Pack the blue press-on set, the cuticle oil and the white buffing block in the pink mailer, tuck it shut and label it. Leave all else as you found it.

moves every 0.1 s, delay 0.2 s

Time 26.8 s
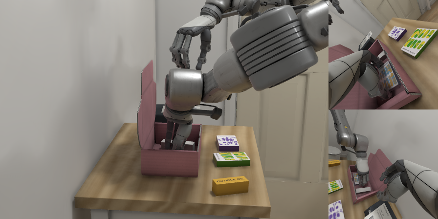C516 R520556559489598482419480445033t515526634i525575635m507575635r489576631e610518641 L507608517479598503488500401082t511496634i524397637m507399635r489401631e541525415

R493487520494518506500 Lt498489500i500501500m500510499
R491488520494518506500 Lt498489500
R491488521495518506500 Lt498489500
R490488520495518506500 Lt498489500m500510500
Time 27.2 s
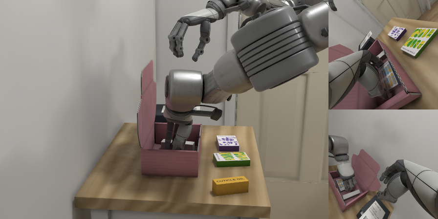C516 R517550567476595478410470470033t515526634i525575635m507575635r489576631e620526640 L507608517479598503488500401081t511496634i524398637m507399635r489401631e542526415

R489489520495518505500 Lt498489500
R489489520494519505500 Lt498489500
R492491516496515505500 Lt497489500
R496495508498508503500 Lt497489500
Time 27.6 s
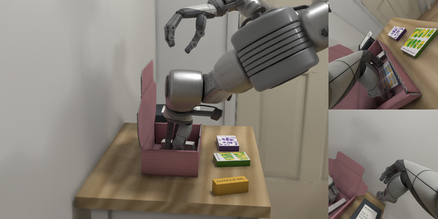C516 R512545576463591478408462496033t515526634i525575635m507575635r489576631e624537635 L507608517479598503488500401081t511496634i524398637m507399635r489401631e542526415

Lt497489500
R501500499 Lt497489500
Lt497489500
Lt497489500
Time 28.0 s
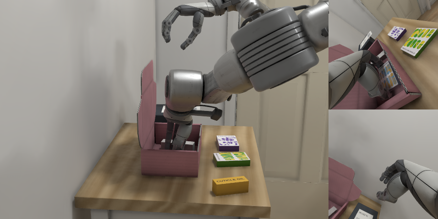C516 R509543579458588479409459507033t515526634i525575635m507575635r489576631e624543631 L507608517479598503488500401081t511496634i524398637m507399635r489401631e542526415

Lt498492500m500507500
Lt499497500m500503500
Lt500501500i500499500m500499500
Lr500499500
Lt500501500i500499500m500499500r500498500
Lt500501500i500499500m500499500
Lt500501500i500499500m500499500r500498500
Lt500501500m500499500
Lt500502500m500498500r500497500
Lt499504500i500498499r500496500
L501496500
L501483500r500498500
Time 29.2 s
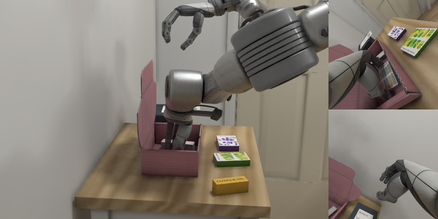C516 R510544579458588479409459507033t515526634i525575635m507575635r489576631e624544631 L507608517479598503488500401087t510499634i524396637m507396635r489398631e542526415

L502469499t500501500i500499499
L502461497i500500499
L504461495500499499500i500501499
L511465486500496498500
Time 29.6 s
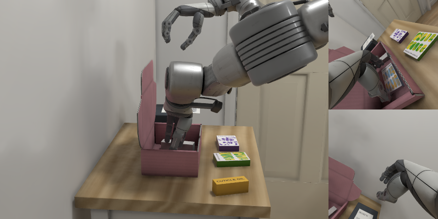C516 R509544579458588479409459507033t515526634i525575635m507575635r489576631e624544631 L507601517479598503488500401092t510503634i524394636m507395635r489395631e541522413

L520472476500493496500
L526480466500491494500
L530488461501490493500
L531497459501490493500
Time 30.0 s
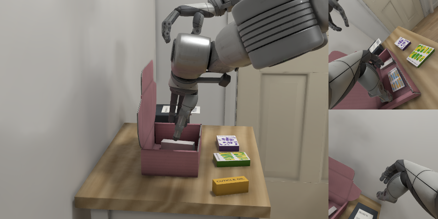C516 R509544580458588479409459507033t515526634i525575635m507575635r489576631e624544631 L511587512481598502493500400092t510503634i524395635m507395635r489395631e541516404

L531506459500490493500
L530514461500490494500
L529521463500490494500e529515467
L528524464500490494500e531516470
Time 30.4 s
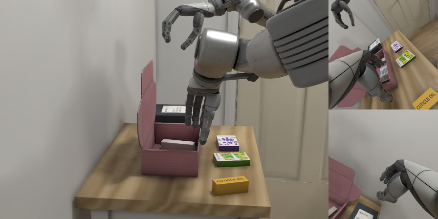C516 R510543579458588479409459507033t515526634i525575635m507575635r489576631e624544631 L524585495490600501508502400092t510503634i524395635m507395635r489395631e550519386

L526523466500491494500
L517515478500495496500
L507506492
hold
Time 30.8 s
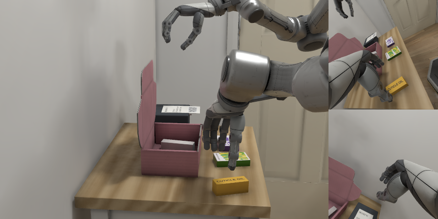C516 R510543579458588479409459507033t515526634i525575635m507575635r489576631e624544631 L535594480498600500522501402092t510503634i524395635m507395635r489395631e563526372

hold
hold
hold
L501511499500499500500t500497500i500504500m500504500r500503500
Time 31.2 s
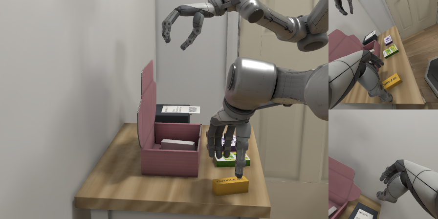C516 R509544579458588479409459507033t515526634i525575635m507575635r489576631e624544631 L537596478500600500523500403092t510503634i524395635m507395635r489395631e565527371

L501523499t501496500i500506500m500505500r500505500
L501524499t501496500i500506500m500505500r500505500
L501518499t501496500i500506500m500505500r500505500
L502514500t501496500i500506500m500505500r500505500
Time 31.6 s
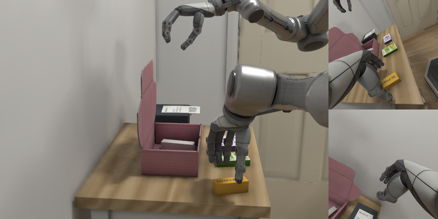C516 R510543579458588479409459507033t515526634i525575635m507575635r489576631e624544631 L537601478500600500524500403086t510501634i524399635m507398635r489397631e566530372

L501512499t501496500i501506500m500505500r500505500
L501507499t501496500i501506500m500505500r500505500
Lt501496500i500506500m500505500r500505500
Lt501495500i500506500m500505500r500505500
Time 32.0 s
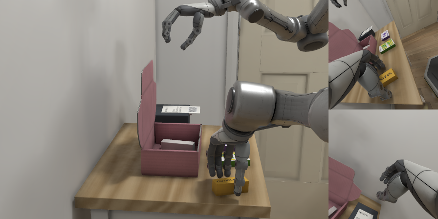C516 R510543579458588479409459507033t515526634i525575635m507575635r489576631e624544631 L537608478500600500524500403074t511496634i525406635m507404635r489403631e568534373

Lt501495500i500505500m500505500r500505500
Lt501495500i500505500m500505500r500505500
Lt501495500i500505500m500505500r500505500
Lt501495500i500505500m500505500r500505500
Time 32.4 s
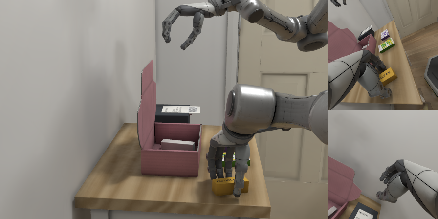C516 R510544579458588479409459507033t515526634i525575635m507575635r489576631e624544631 L537608478500600500524500403062t512490634i525413635m507410635r489410631e568534373

Lt501495500i500505500m500505500r500505500
Lt501496500i500505500m500505500r500505500
Lt501496500i500504500m500505500r500505500
Lt501496500i500504500m500505500r500505500
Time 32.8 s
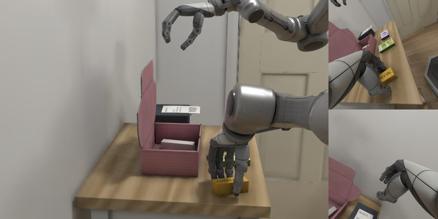C516 R510544579458588479409459507033t515526634i525575635m507575635r489576631e624544631 L537608478500600500524500403050t513484634i525419635m507416635r489416631e568534373

Lt501496500i500504500m500505500r500505500
Lt501496500i500504500m500505500r500505500
Lt501496500i500504500m500505500r500505500
Lt501496500i500504500m500505500r500505500
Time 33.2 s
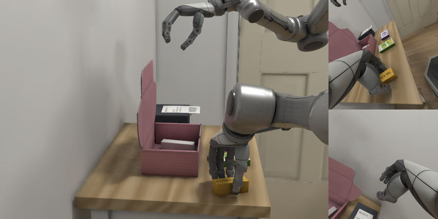C516 R510544579458588479409459507033t515526634i525575635m507575635r489576631e624544631 L537608478500600500524500403040t514480634i525425635m507423635r489422631e568534373

Lt501496500i500504500m500505500r500505500
Lt501496500i500504500m500505500r500505500
Lt501496500i500504500m500505500r500505500
Li500504500m500505500r500505500
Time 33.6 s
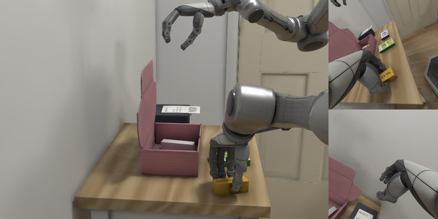C516 R510544579458588479409459507033t515526634i525575635m507575635r489576631e624544631 L537608478500600500524500403029t514475634i525430635m507429635r489428631e568534373

Lt500499500i500501500m500501500r500505500
Lt500493499i499502499m500501499r500502500
Lt501487497i499504498m500501498r500502499
Lt501486497i499506498m500502499
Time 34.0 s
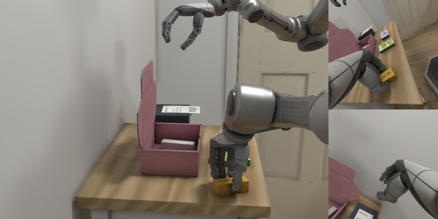C516 R510544579458588479409459507033t515526634i525575635m507575635r489576631e624544631 L537608478500600500524500403025t514474634i525433636m507433636r489433632e568534373

Lt501486497i499507498m500504499
L501496500t501487497
L499481502500498500500t501487497
L497466505500495500500t501487497
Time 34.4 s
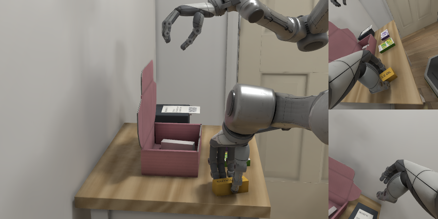C516 R510544579458588479409459507033t515526634i525575635m507575635r489576631e624544631 L537608478500600500524500403023t515472634i524432635m507432635r489433631e568534373

L492464511500489500500t501487497
L487470517500484501500t501487497i500507498
L485477521500481500500t501487497
L485480522500480500500t500487497
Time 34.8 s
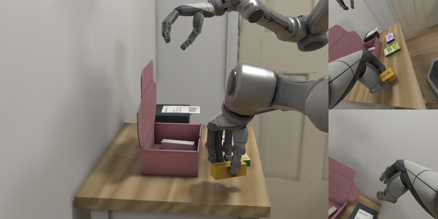C516 R510543579458588479409459507033t515526634i525575635m507575635r489576631e624544631 L535598481500600500532500405023t515472634i524432635m507433635r489433631e566532374

L485483522500480501500t500487497
L485485521500480501500t500487497
L485487521501480501500t500487497e490514531
L484490521500480501500t500487497
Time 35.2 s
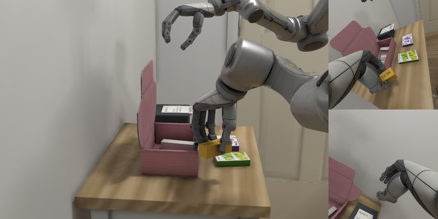C516 R509544579458588480409459507033t515526634i525575635m507575635r489576631e624544631 L528589490500600500557500418023t515472634i525433635m507433635r489433631e564539383

L484493521500481501500t500487497
L485496521500481500500t500487497
L485499521500480500500t500487497
L485502521500480501500t500487497
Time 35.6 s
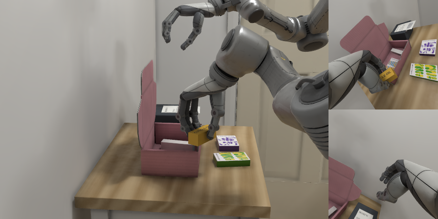C516 R510544579458588480409459507033t515526634i525575635m507575635r489576631e624544631 L521585499500600500578500438023t515472634i525433635m507433635r489433631e560545397

L485504521500480501500t500487497
L485505521500481501500t500487497
L485510521500481501500t500487497
L486516520500482501500t500487497e500506539
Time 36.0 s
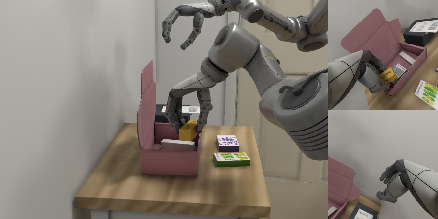C516 R510544579458588480409459507033t515526634i525575635m507575635r489576631e624544631 L514586508500600500593500463023t515472634i525433635m507433635r489433631e558551413

L491527514500487501500t500487497
L496534506500494501500t500487497
L500532500t500487497
L501523499500500500500t500487497
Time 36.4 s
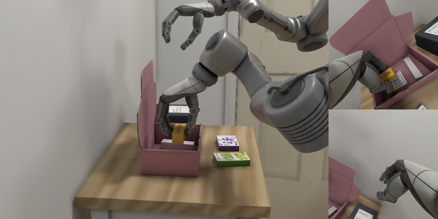C516 R509544580458588480409459507033t515526634i525575635m507575635r489576631e624544631 L508592516500600500599500487023t515472634i525433635m507433635r489433631e559554427

L502512499t500487497
Lt500487497
Lt500487497
Lt500487497
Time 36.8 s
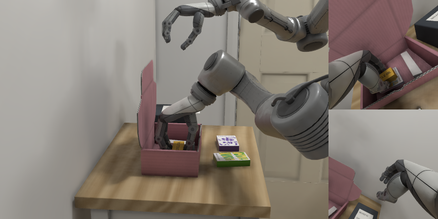C516 R510543579458588480409459507033t515526634i525575635m507575635r489576631e624544631 L508603516500600500599500488023t515472634i525433635m507433635r489433631e562558429

Rt500502500m500498500r500499500 Lt500490498i499505499m500503499r500502499
Rt500503500m500499500r500498500 Lt500497500i500502500m500501500r500501500
Rt501507499i499497500m500498500 Lt500501500i500499500m500499500r500499500
Rt500501500i500498500
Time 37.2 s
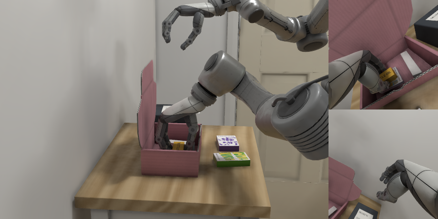C516 R510544579458588479409459507032t515527634i525575635m507574635r489576631e624544631 L508603516500600500599500488024t515472634i525433635m507433635r489433631e562558429

Rt500499500 Li500499500m500499500r500499500
Lt500501500i500499500m500499500r500499500
Rm500501500 Lt500503500i500497500m500497500r500497500
Rt500499500 Lt499505500i500493500m500493500r500493500
Lt500503500m500493500r500492500
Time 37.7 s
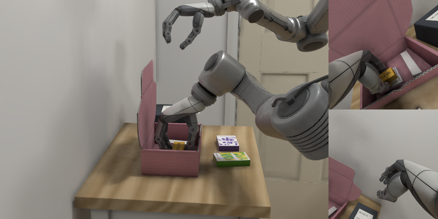C516 R510544579458588479409459507028t515529634i525573635m507573635r489574631e624544631 L508603516500600500599500488027t514474634i525431635m507431636r489432632e562558429

Lt500501500
Lt500498500
Lt500497500i500499500
L501497500
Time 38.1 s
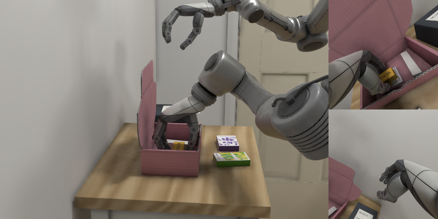C516 R510544579458588479409459507029t515528634i525573635m507574635r489574631e624544631 L508603516500600500599500488038t514478634i525424635m507424636r489424632e562558429

L501485500e493494500
R500499495 L501471498e490490498
R494499478 L500465493504498500500e493492492
R487499459 L501468487507496498500
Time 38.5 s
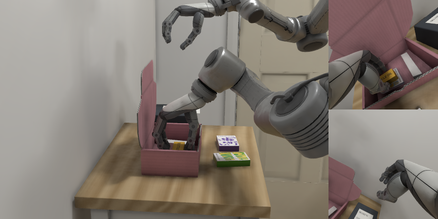C516 R510544579458588479409459507029t515528634i525573635m507574635r489574631e624544631 L508599517500600500599500488036t514475634i525423635m507423636r489423632e561557429

R483499449 L500478480511495497500
R482498447 L500488477514494496500
R483498448 L501495476515493496500
R484498449 L501497476514493497500
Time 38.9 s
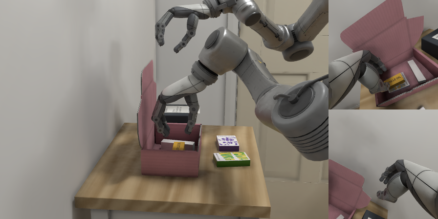C516 R503544563458588480409459507030t515528634i525573635m507574635r489574631e610550624 L508588511502599513600498494035t514475634i525423635m507423636r489423632e561556422

R484499450 L501498477514493497500
R484499449 L501499477515493496500e521510474
R484499448 L501500476515493496500e522509474
R485499452 L501499477514493497500
